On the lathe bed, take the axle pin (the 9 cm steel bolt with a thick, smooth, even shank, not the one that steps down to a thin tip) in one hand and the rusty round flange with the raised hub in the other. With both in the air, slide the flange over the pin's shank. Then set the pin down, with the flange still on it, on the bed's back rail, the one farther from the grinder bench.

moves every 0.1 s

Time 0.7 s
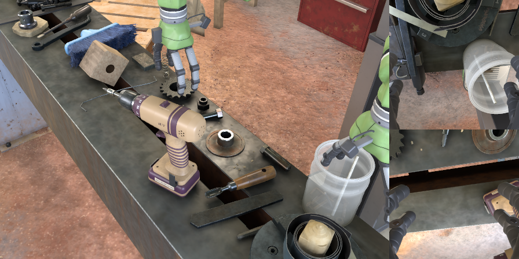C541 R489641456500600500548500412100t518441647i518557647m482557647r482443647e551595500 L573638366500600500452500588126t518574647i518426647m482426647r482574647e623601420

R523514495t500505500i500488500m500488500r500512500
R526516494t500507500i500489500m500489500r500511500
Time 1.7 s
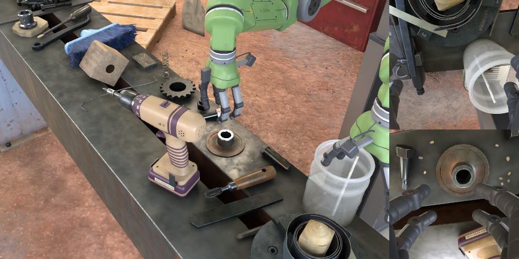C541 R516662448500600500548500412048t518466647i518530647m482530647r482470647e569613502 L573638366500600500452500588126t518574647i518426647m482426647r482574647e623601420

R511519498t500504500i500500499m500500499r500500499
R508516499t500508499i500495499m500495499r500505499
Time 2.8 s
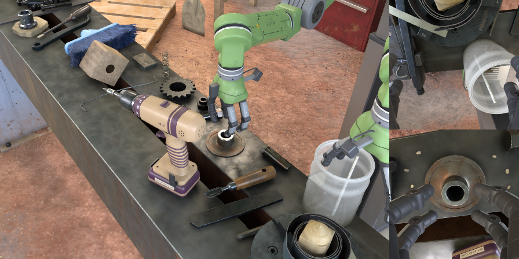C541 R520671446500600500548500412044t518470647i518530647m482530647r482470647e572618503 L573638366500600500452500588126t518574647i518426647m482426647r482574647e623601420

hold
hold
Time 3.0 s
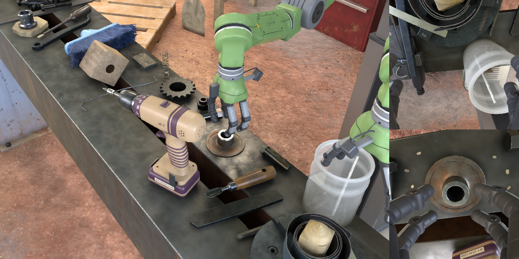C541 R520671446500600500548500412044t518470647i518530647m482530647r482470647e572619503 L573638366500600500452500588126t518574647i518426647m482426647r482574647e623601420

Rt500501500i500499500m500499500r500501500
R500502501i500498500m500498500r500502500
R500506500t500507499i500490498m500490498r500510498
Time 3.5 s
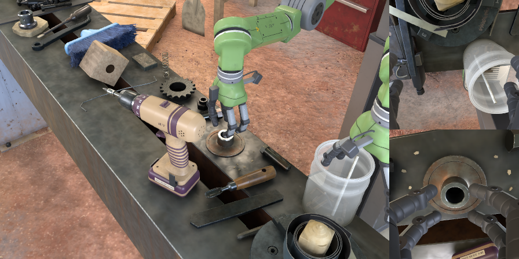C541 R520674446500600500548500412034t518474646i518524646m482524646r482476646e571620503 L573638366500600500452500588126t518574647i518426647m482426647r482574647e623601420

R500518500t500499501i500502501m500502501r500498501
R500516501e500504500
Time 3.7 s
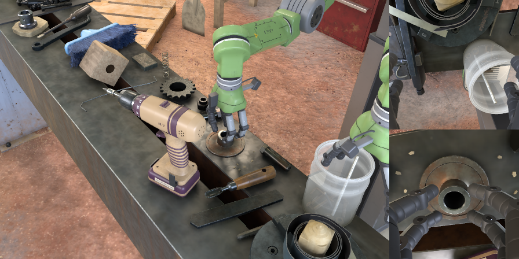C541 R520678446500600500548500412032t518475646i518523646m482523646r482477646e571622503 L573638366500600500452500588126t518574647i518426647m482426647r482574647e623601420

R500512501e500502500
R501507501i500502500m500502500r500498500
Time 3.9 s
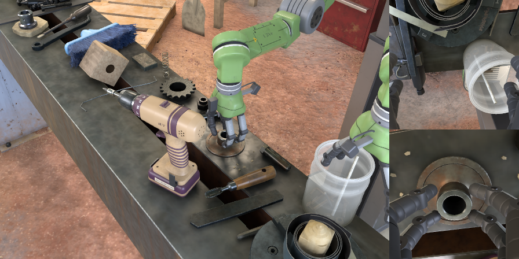C541 R520681446500600500548500412036t518473647i518525647m482525647r482475647e571622503 L573638366500600500452500588126t518574647i518426647m482426647r482574647e623601420

R501503501
hold
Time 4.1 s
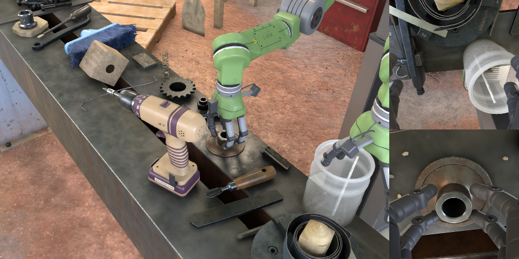C541 R520682446500600500548500412037t518473647i518526647m482526647r482474647e572622503 L573638366500600500452500588126t518574647i518426647m482426647r482574647e623601420

hold
Rt500504499i500497500m500497500r500503500
R501500502t500506499i500495500m500495500r500505500
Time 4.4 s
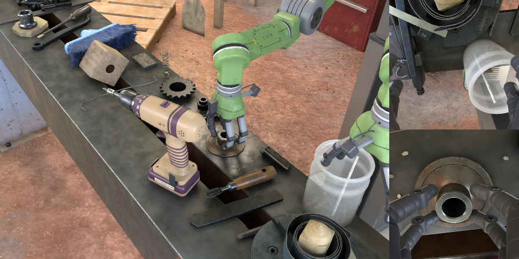C541 R520682446500600500548500412034t518475647i518525647m482525647r482475647e571622503 L573638366500600500452500588126t518574647i518426647m482426647r482574647e623601420

Rt500506500
Rt500505500i500495500m500495500r500505500
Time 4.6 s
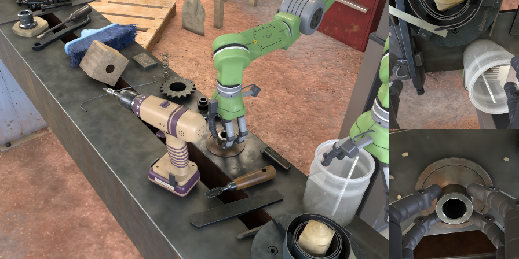C541 R520682446500600500548500412027t518479647i518522647m482522647r482478647e572623503 L573638366500600500452500588126t518574647i518426647m482426647r482574647e623601420

Rt500505500i500495500m500495500r500505500
Rt500499500i500495500m500499500r500505500
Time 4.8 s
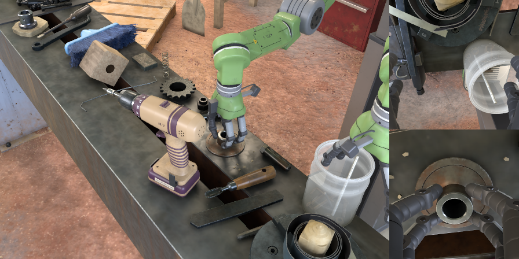C541 R520682446500600500548500412025t518480647i518520647m482521647r482480647e572623503 L573638366500600500452500588126t518574647i518426647m482426647r482574647e623601420

Rt500501500i500499500m500499500r500501500
Rt500510496i500487495m500486495r500513495
Rt500520492i500475489m500473489r500525489
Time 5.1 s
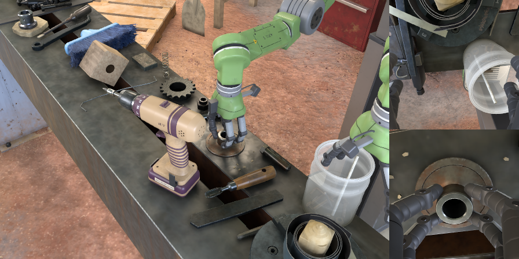C541 R520682446500600500548500412022t519481646i518519646m482520646r482481646e572623503 L573638366500600500452500588126t518574647i518426647m482426647r482574647e623601420

Rt500525488i500467483m500466483r500533483
R500498501 Lt500497500i500503500m500503500r500497500
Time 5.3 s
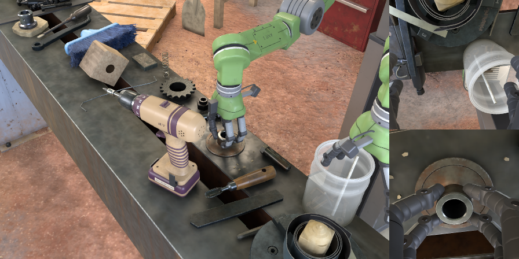C541 R520682446500600500548500412019t519482646i518518646m482519646r482483646e572623503 L573638366500600500452500588126t518574647i518426647m482426647r482574647e623601420

R500494501 L500499503500502500500t500492500i500509500m500509500r500491500
R500489501 L500499504499504501500t500488500i500512500m500512500r500488500
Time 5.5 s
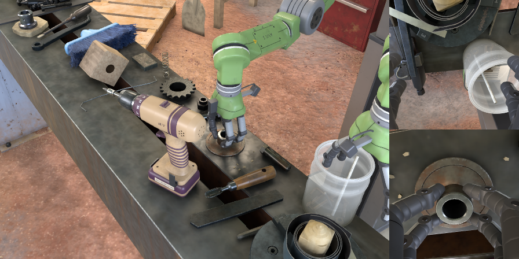C541 R520681446500600500548500412019t519483646i518518646m482519646r482483646e572622503 L573638367500600500454500589119t518568647i518433647m482433647r482567647e623601420

R499480502500501500500t499522490 L500499506499507501500t500490500i500511500m500511500r500489500
R497471504500502500500 L499499508499511501500t500492500i500511500m500511500r500489500
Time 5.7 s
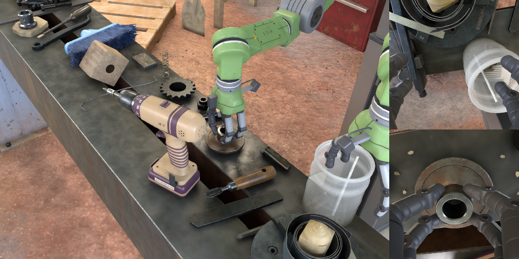C541 R519677446500600500547500412019t519483646i518518646m482519646r482483646e571621503 L573638368499600499459500591105t518561647i518440647m482440647r482560647e623602421

R494461506500503500500 L498498510498516501500t500494500i500511500m500511500r500489500
R491456507500504500500 L497499513498520502500t500495500i500511500m500511500r500489500
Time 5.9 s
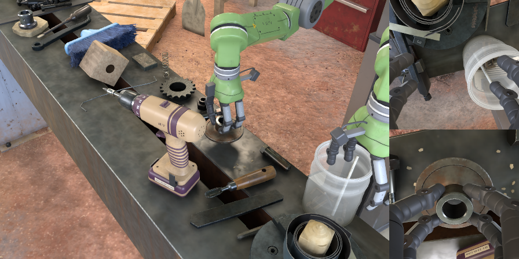C541 R517668447500600500545500411019t519483646i518518646m482519646r482483646e571618503 L572638370498600498472502596094t518557647i518447647m482447647r482553647e623603423

R486455509500505500500 L496499515498523502500t500494500i500511500m500511500r500489500
R482457512500505500500 L495499517497527502500t500493500i500511500m500511500r500489500
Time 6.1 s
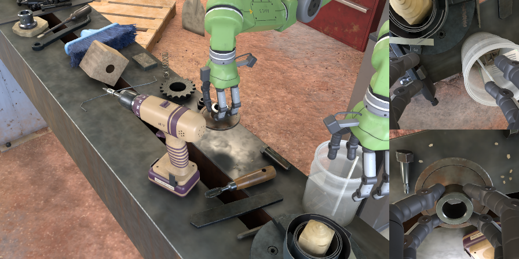C541 R514659449500600500542500409019t519483646i518518646m482519646r482483646e569613503 L571638373496600497491503600084t518553647i518453647m482453647r482547647e624605425

R479459515500505500500 L493499519496532503500t500492500i500511500m500511500r500489500e502515508
R478460516500505500500e485472500 L493500521496535503500t500491500i500512500m500512500r500488500e501516508
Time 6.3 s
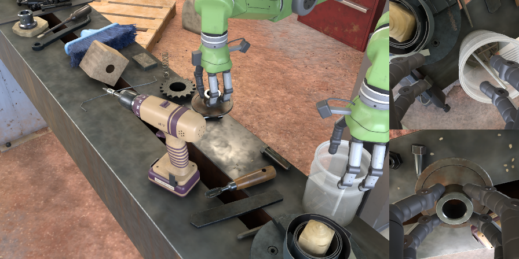C541 R509651453500600500538500408019t519483646i518518646m482519646r482483646e566608503 L569638377492600495516506598072t518548647i518460647m482460647r482540647e625608427

R477462517500505500500e484471500 L493500523495539501500t500491500i500512500m500512500r500488500e502513510
R477464516500505501500e484473500 L492499524494542501500t500491500i500505500m500505500r500495500e502510511
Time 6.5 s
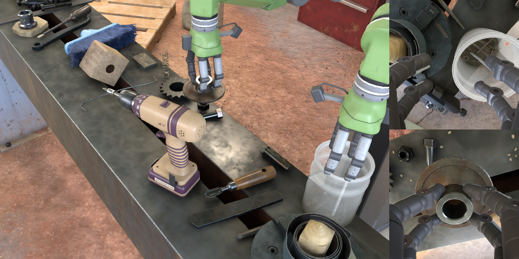C541 R504643456500600500534500406019t519483646i518518646m482519646r482483646e563602503 L567638382490599493545511588059t518542647i518467647m482467647r482533647e626612429

R480469514500505501500e486476500 L491500526494544501500t500491500i500505500m500505500r500495500
R485475511500504500500 L491499526494544500500t500493500i500501500m500501500r500499500
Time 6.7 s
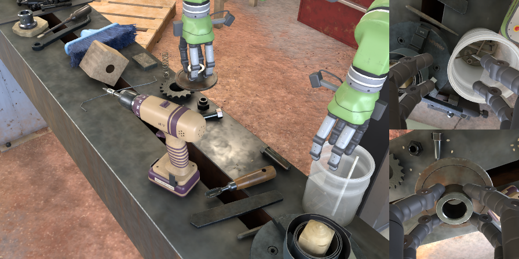C541 R500638458500600499532500405019t519483646i518518646m482519646r482483646e560597504 L565638386487599492566514574054t518538647i518468647m482468647r482532647e627614432

R490482508 L491500525493544499500t500494499i500512498m500512498r500488498
R495488505500501500500 L491499525492544499500t500498500i500502500m500502500r500499500
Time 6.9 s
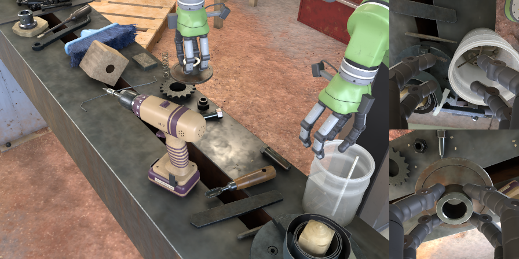C541 R497634460500600500530500405019t519483646i518518646m482519646r482483646e558594504 L562638393484598491590518539044t518533647i518473646m482473646r482527646e627616434

R499494503 L492500525492544498500t500497499i500503499m500503499r500497499
L492500525493544498500t500497500i500496500m500496500r500504500
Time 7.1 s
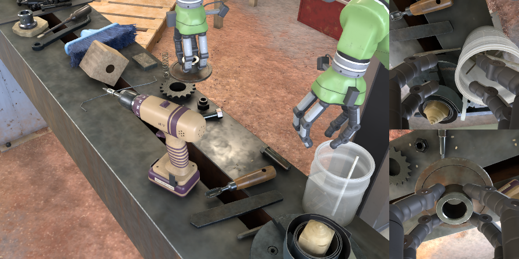C541 R497634461501600500530500405019t519483646i518518646m482519646r482483646e557593504 L560638398483598490598518506043t518532646i518473646m482473646r482527646e628618436

R501497501 L491499525493544497500i500497500m500497500
L491499526492545496500
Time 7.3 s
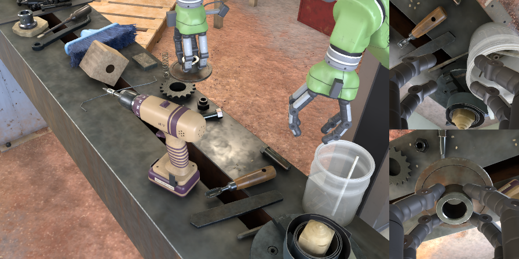C541 R497634461500600500530500405019t519483646i518518646m482519646r482483646e557593504 L558638404482598491595514472043t518530646i518471646m482471646r482529646e628619438

L491499526493545496500
L491499525493544495500
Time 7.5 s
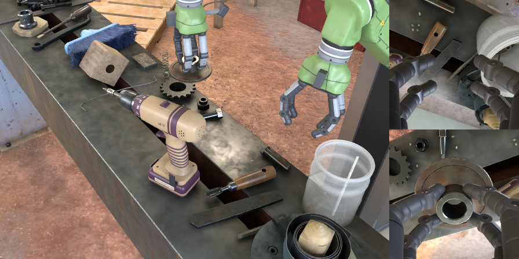C541 R497634461500600500530500405019t519483646i518518646m482519646r482483646e557593504 L556638410482598491580509441044t518530646i518470646m482470646r482530646e627618440

Ri501469484m501467483r501531484 L491499525493544495500
L491500525494544495500
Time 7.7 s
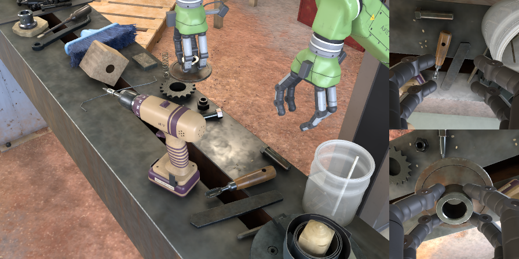C541 R497634461500600500530500405019t519483646i518518646m482519646r482483646e557593504 L553638415484598491556502417044t518530646i518470646m482470646r482530646e626617441

L491500525495544495500
L491499525496544494500
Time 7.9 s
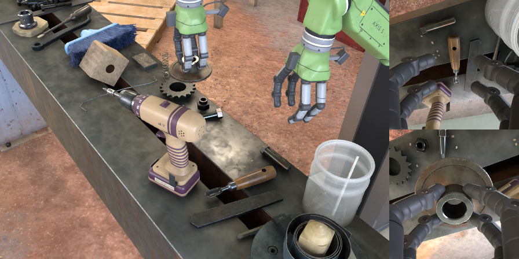C541 R497634461500600500530500405019t519483646i518518646m482519646r482483646e557593504 L551638421485599493525497403044t518530646i518470646m482470646r482530646e625616442

Rt498522490i501469484m501467483r501531484 L491502524496543494500
Ri501469484m501467483r501531484 L492507522497541495500
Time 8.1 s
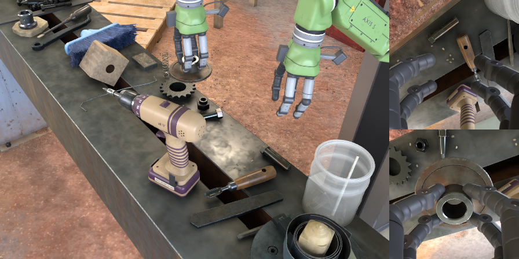C541 R497634461500600500530500405019t519483646i518518646m482519646r482483646e557593504 L549639426488599494493493400044t518530646i518470646m482470646r482530646e624614443

Ri501469484m501467483r501531484 L493520520498537495500
Ri501469484m501467483r501531484e498498499 L494532519499533495500e493516503
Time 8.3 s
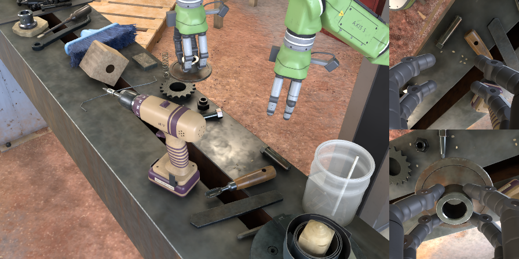C541 R497634461500600500530500405019t519482646i518518646m482519646r482483646e557593504 L547645430491600496466493406044t518530646i518470646m482470646r482530646e622616444

Ri501469484m501467483r501531484 L494539517500530495500
Ri501469484m501467483r501531484 L495543515501527496500e497517502
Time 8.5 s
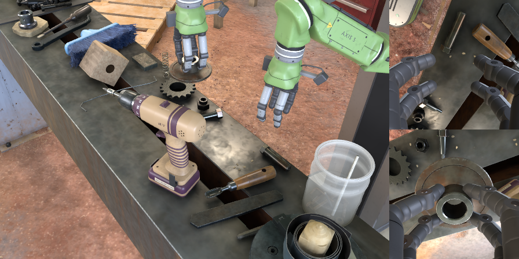C541 R497634461500600500530500405019t519482646i518518646m482519646r482483646e557593504 L546654434495600498446495416044t518530646i518470646m482470646r482530646e620620445

Ri501469484m501467483r501531484 L496540513501524497500
Ri501469484m501467483r501531484 L497536511501521497500
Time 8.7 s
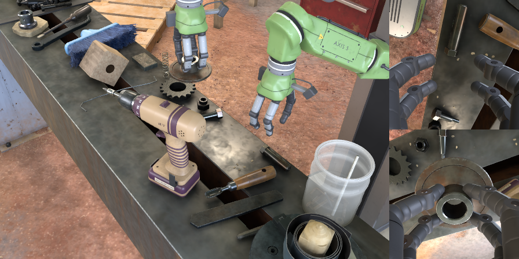C541 R497634461500600500530500405019t519482646i518518646m482519646r482483646e557593504 L545663436497600499432498427044t518530646i518470646m482470646r482530646e620623445

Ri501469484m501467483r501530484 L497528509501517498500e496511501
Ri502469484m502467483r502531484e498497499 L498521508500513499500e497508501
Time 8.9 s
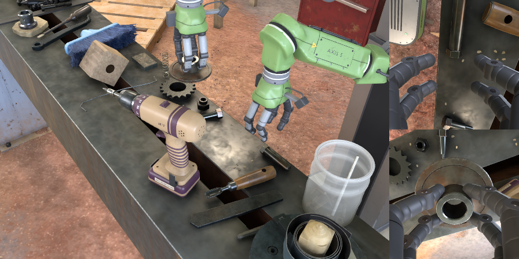C541 R497634461500600500530500405019t519482646i518518646m482519646r482483646e557593504 L544669438499600500424499436044t518530646i518470646m482470646r482530646e619626446

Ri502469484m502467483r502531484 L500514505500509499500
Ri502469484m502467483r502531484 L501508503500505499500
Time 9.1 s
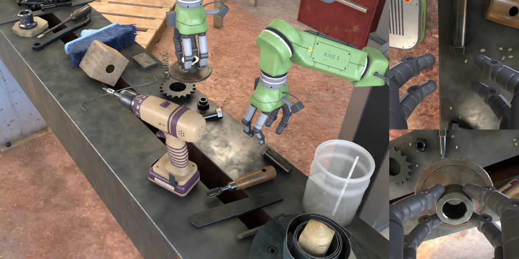C541 R497634461500600500530500405019t519482646i518518646m482519646r482483646e557592504 L544672439500600500420500440044t518530646i518470646m482470646r482530646e619628446

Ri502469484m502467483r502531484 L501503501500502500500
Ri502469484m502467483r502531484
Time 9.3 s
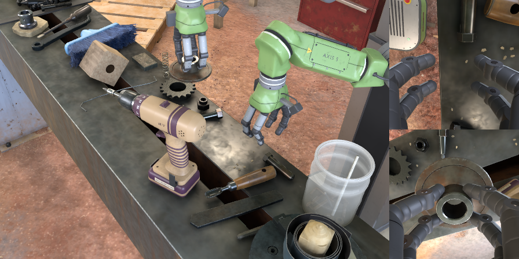C541 R497634461500600500530500405019t519482646i518518646m482519646r482483646e557592504 L544672439500600500419500441044t518530646i518470646m482470646r482530646e618628446

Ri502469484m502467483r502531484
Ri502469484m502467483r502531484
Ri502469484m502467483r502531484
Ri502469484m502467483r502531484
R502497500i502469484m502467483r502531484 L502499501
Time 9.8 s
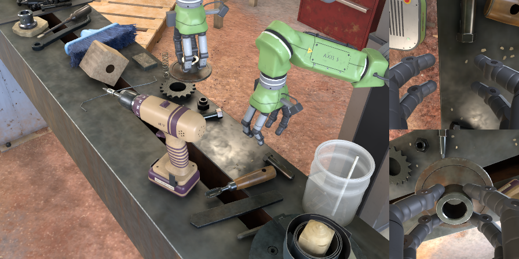C541 R497634461500600500530500405019t519482646i518518646m482519646r482483646e557592504 L544672439500600500419500441044t518530646i518470646m482470646r482530646e619628446

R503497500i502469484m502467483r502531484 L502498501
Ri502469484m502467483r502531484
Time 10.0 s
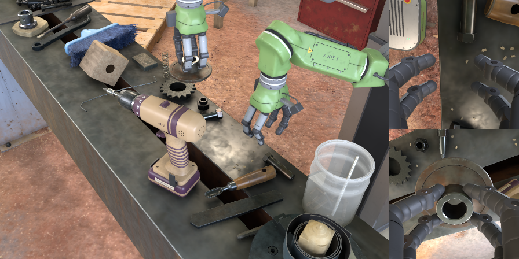C541 R497634460500600500530500405019t519482646i518518646m482519646r482483646e558592504 L544672439500600500419500441044t518530646i518470646m482470646r482530646e619628446

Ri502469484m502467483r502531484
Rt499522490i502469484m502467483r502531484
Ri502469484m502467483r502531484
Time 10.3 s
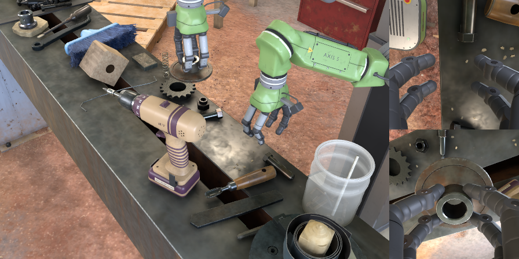C541 R497634460500600500530500405019t519482646i518518646m482519646r482483646e558592504 L544672439500600500419500441044t518530646i518470646m482470646r482530646e619628446

Ri502469484m502467483r502531484 L502500498t500495500i500504500m500504500r500496500
Ri502469484m502467483r502531484 L503501494500501500500
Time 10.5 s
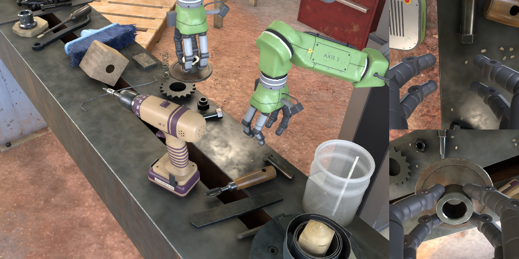C541 R497634460500600500530500405019t519482646i518518646m482519646r482483646e558592504 L544672439500600500419500441040t518527646i518472646m482472646r482528646e619628446

Ri502469484m502467483r502531484 L504502488500502500500i500504500m500504500r500496500
Ri502469484m502467483r502531484 L505504480500504501500t500495499i500508499m500508499r500492499
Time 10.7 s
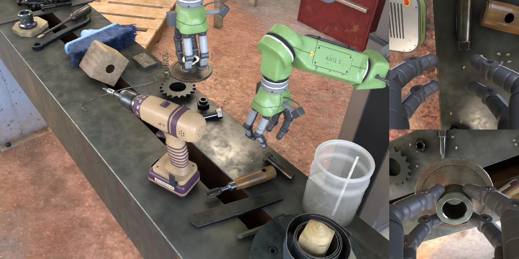C541 R497634461500600500530500405019t519482646i518518646m482519646r482483646e558592504 L545673435500600500418500443035t518525646i518474646m482474646r482526646e619629445

Ri502469484m502467483r502531484 L505509480500504501500t500499500i500501500m500501500r500499500
Ri502469484m502467482r502531484 L504515487t500497500i500503500m500503500r500497500
